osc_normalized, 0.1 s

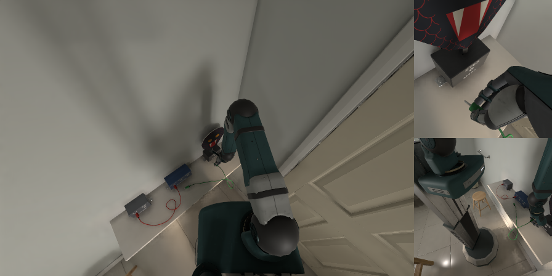R 488 114 89, -20 44 -88, 76 -49 -42, 8, tips 15 36 124, 21 59 125, 4 59 125. Base. Camera 14 174 1029, 59 1 -81, 1 -100 0

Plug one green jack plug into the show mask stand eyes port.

[0.046, -0.062, -0.053, 0.008, 0.032, -0.084, 1.00, 0.000, 0.000, 0.000, 0.000, 0.000, 0.000, 0.000, 0.000, 0.000, 0.000, 0.000, 0.000]
